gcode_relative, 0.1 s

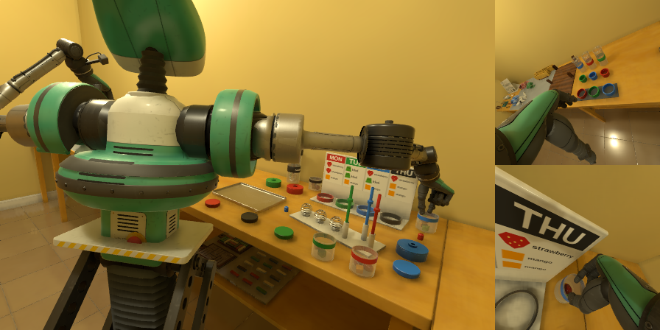R 374 -798 71, 0 0 -100, 49 -87 0, 12, tips 15 28 124, 15 64 126, 7 45 63, -10 43 56, -22 41 51. L 378 382 340, 0 0 -100, -100 0 0, 96, tips 15 12 123, 21 -106 124, 4 -106 125, -13 -107 122, -28 -104 102. Base. Camera -507 -305 408, 96 14 -25, 15 -99 5

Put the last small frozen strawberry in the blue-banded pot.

T1 G91 G1 X-0.2 Y-0.4 Z4.9 A0.0 B0.0 C0.0 S12.9
